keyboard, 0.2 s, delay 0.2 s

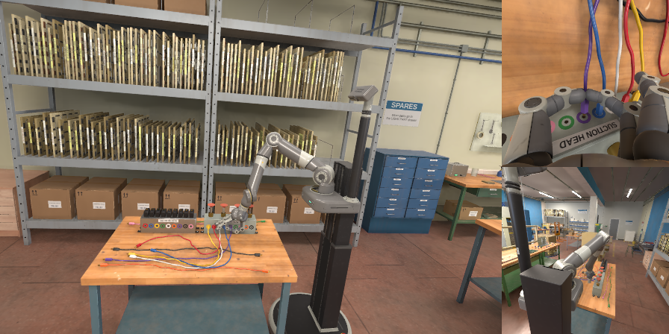R -62 869 1677, -38 93 -1, -92 -38 -13, 0, tips 0 -12 158, 30 94 176, 0 9 162, -30 103 174. Base. Camera 925, 2 24 97, 100 -8 0

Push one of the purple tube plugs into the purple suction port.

> w4
